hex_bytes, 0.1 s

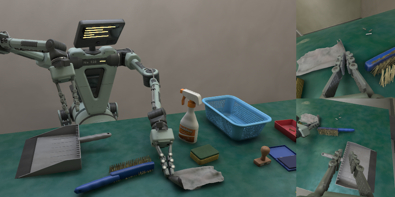R -264 407 820, 32 78 -53, -92 13 -37, 24. L 94 577 691, 16 43 -89, -98 0 -18, 5. Camera 595, 2 40 92, 100 -4 0

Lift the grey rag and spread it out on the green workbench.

800800800800800800CBD8027F680B800800800F3D
